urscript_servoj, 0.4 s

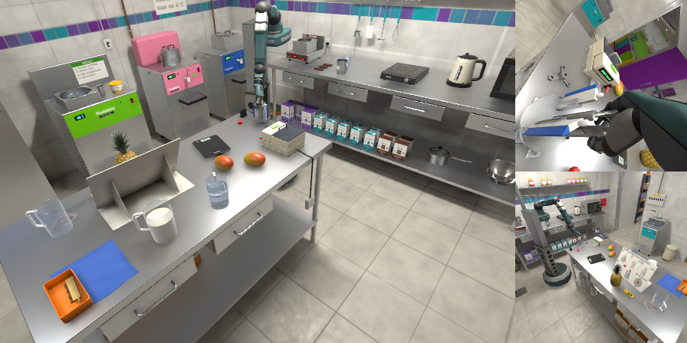R joints 78 69 92 -23 -35, 185 -599 1030, -30 -25 -92, 64 -77 -1, 22, tips 15 28 124, 21 65 126, 4 65 125. Torso joints 980. Base. Camera 1023 -2218 1823, -38 71 -59, 90 43 -5
servoj([1.3536, 1.2012, 1.6057, -0.4038, -0.6173])
rq_move(196)
set_thumb([0.015, 0.028, 0.124])
set_index([0.021, 0.065, 0.126])
set_middle([0.004, 0.065, 0.125])
set_torso([0.980])
set_base([0.000, 0.000, 0.0000])

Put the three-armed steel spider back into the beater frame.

servoj([1.3535, 1.1022, 1.6720, -0.3711, -0.6172])
rq_move(198)
set_middle([0.004, 0.064, 0.125])
set_base([0.000, 0.000, -0.0005])
